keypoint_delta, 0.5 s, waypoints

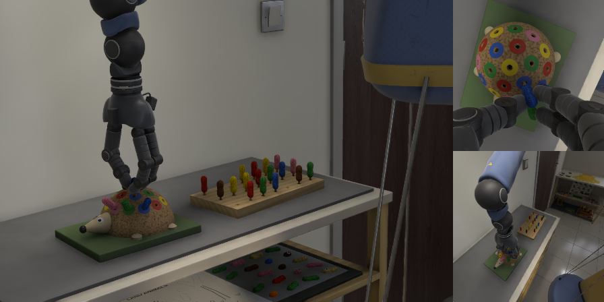R -202 419 1431, -2 100 3, 82 3 -57, 7, tips 0 -12 176, 15 14 178, -15 20 178. Base. Camera 1357, -1 25 97, 100 3 0

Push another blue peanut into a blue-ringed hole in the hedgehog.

R500508504506500495494500503t500496502i500486493m500501500 B500500500
